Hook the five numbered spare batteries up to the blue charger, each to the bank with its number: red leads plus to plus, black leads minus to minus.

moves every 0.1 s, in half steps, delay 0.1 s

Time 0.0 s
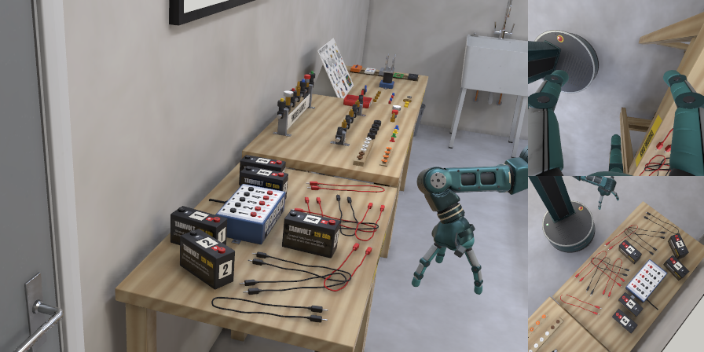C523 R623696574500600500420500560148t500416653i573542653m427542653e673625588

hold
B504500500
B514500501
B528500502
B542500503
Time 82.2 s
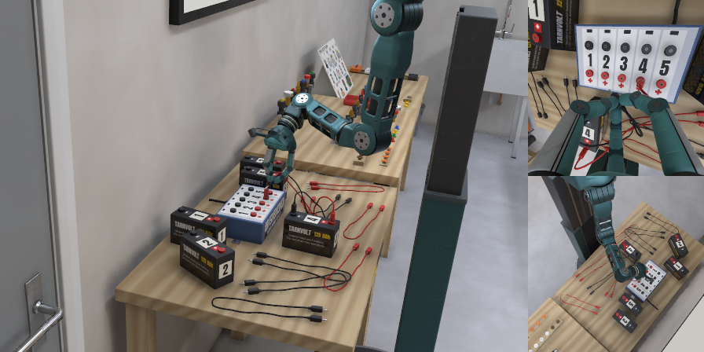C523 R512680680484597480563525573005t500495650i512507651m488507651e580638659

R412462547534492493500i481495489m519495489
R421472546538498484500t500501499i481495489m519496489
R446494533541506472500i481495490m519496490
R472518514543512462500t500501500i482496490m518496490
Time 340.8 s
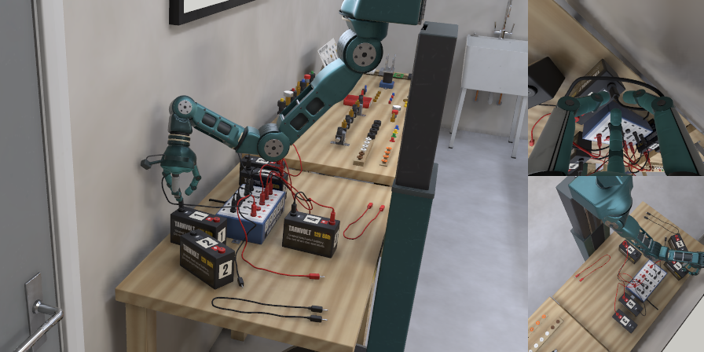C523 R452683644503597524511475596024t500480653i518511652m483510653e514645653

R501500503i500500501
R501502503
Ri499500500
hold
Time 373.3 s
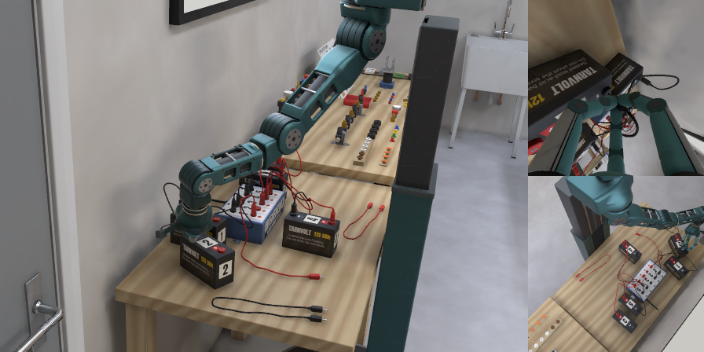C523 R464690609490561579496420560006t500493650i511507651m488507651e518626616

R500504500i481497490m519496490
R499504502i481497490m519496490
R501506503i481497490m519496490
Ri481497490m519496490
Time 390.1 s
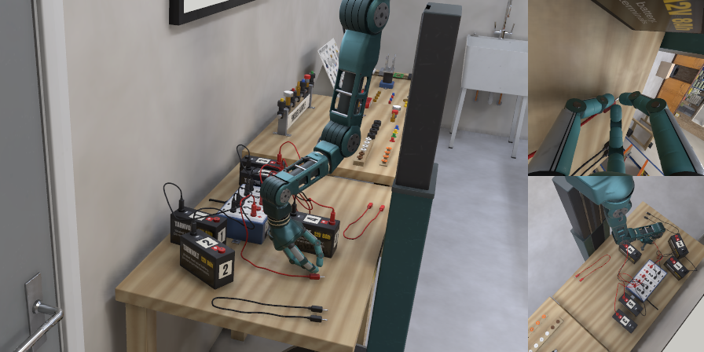C523 R547715607568571481556433451007t500489652i512507653m491505653e561639652

Rt500505500i495497500
R500498500t500504500i495497500m504498500
R500492500i495497499
R500484500t500505497i495497497m507496496
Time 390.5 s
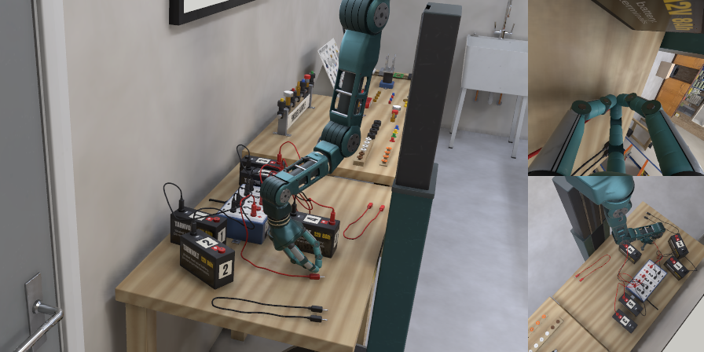C523 R547715607568571481556433451000t500492654i508505654m493504654e561639653

R500476500t500506497i494497497m508496496
R500470500t500506497i494497497
R500474500i494497497
R500482500
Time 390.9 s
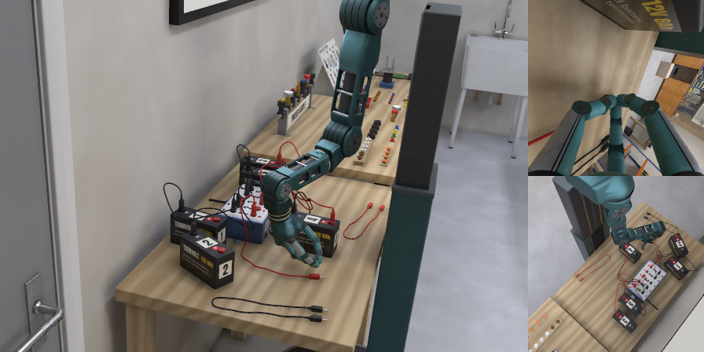C523 R547710607568571481556433451000t500493653i507504653m493504654e563639654

R500490500
hold
hold
hold
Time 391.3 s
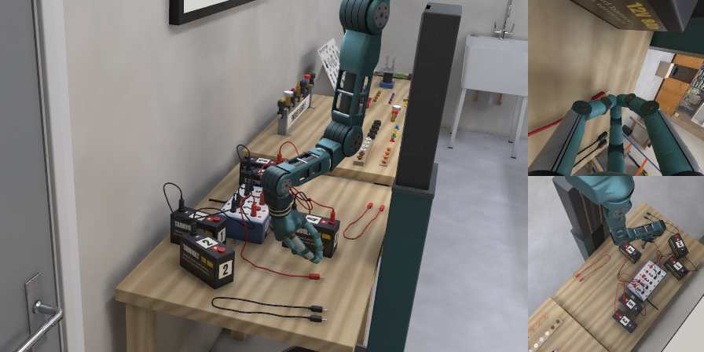C523 R547708607568571481556433451000t500493653i507504653m493504654e563639654

Rt500504498i496498497m505497497
Rt500496499i502501498m498501498
Rt500488499i509505499m490506499
Rt500486499i511506500m488507499
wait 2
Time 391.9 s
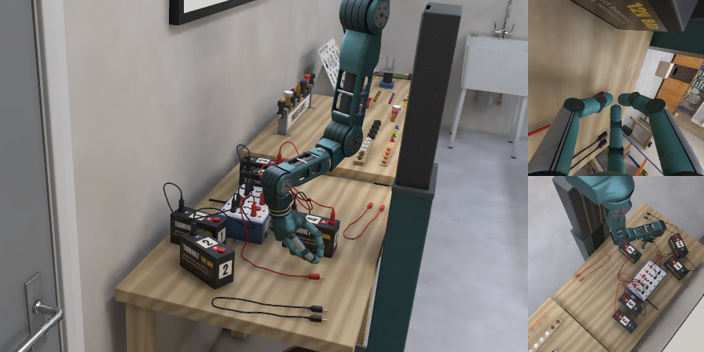C523 R547708607568571481556433451019t500481652i515509652m485509652e563639654

hold
Rt500501500
Rt500501500
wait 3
R498480490493500501500
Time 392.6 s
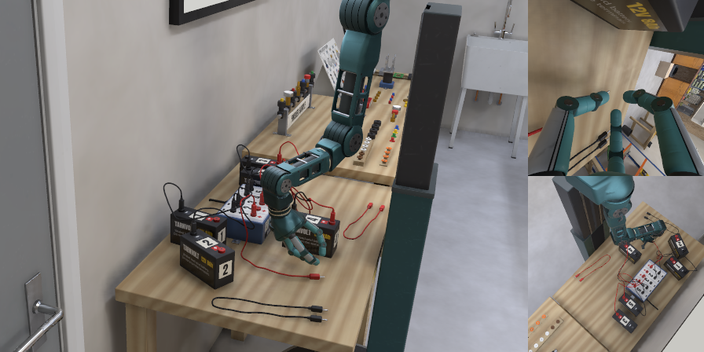C523 R547708607568571481556433451026t500479652i518511653m481511653e563639654

R497458477486500503500
R497434466481498505500
R498418460478498506500
R498408455474498504500
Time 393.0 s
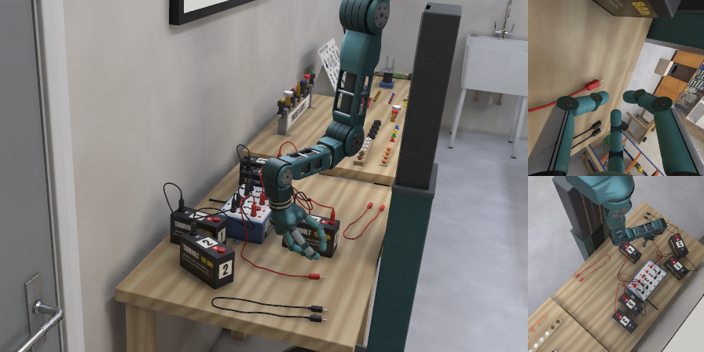C523 R546698602567570475558430459026t500479652i518511653m481511653e565639656

R496408455472498503500
R495408456472498505500
R495408456473498508500
R497406457473498508500
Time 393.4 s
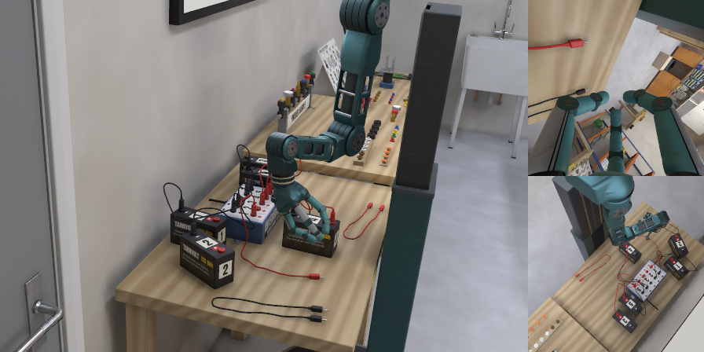C523 R545679593564567463562426473026t500479652i518511653m481511653e565639656

R499406458473498506500
R499406458473496506500
R498412460473496506500
R498430469479498504500
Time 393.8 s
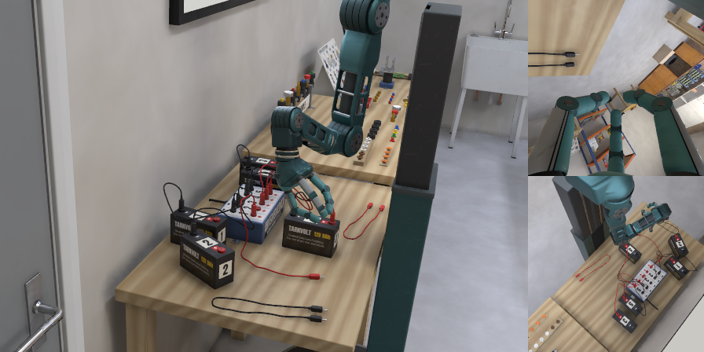C523 R545660584561563452567426489026t500479652i518511653m481511653e562639652

R498452480486500503500
R499476488491500500500
hold
R500500500
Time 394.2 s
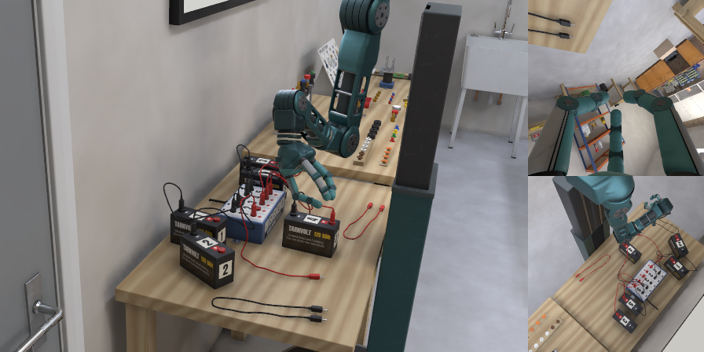C523 R544651580560559446568427496026t500479652i518511653m481511653e560639651

R501500503500500500500
hold
R500500500
R498504499502500501500
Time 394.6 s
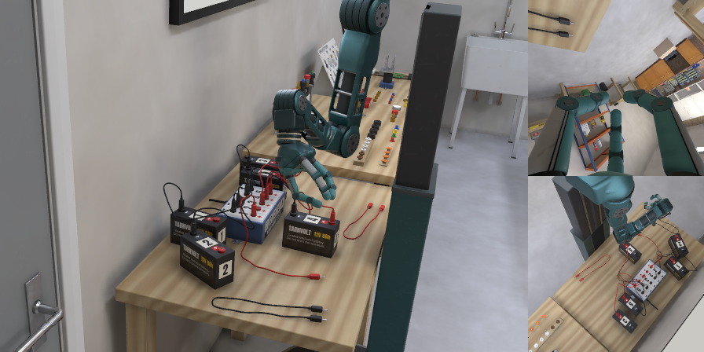C523 R544651580560559446568427496026t500479652i518511653m481511653e560639651

R497524503511502500500
R493548506520504498500
R490576509534508497500
R486596511542510499500
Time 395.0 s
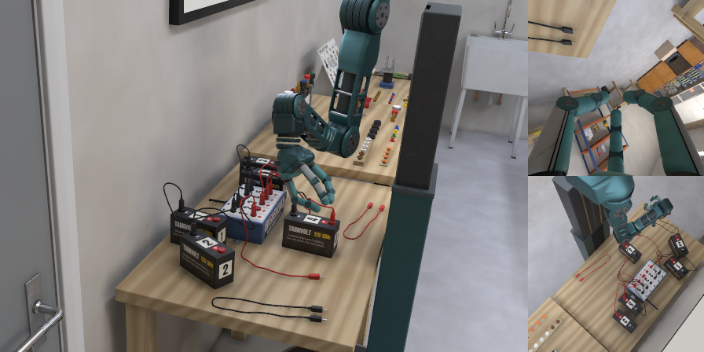C523 R543658581560563451567427487026t500479652i518511653m481511653e560639650

R486606516548512499500
R486606518550512500500
R489604521554512502500
R492604523557512503500
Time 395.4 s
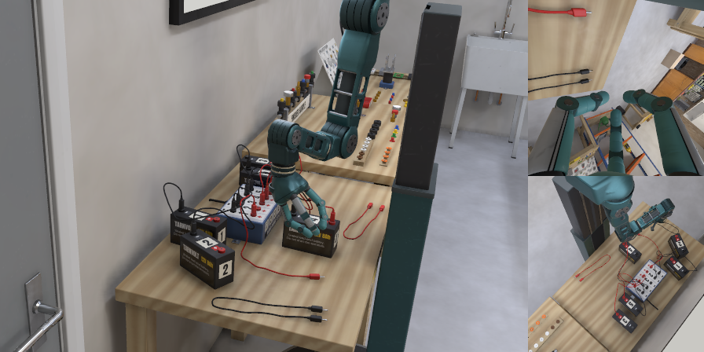C523 R541677584558575467564434462026t500479652i518511653m481511653e558638646

R492602529560512507500
R490598537559514504500
R491586555553520493500
R495572567544526480500
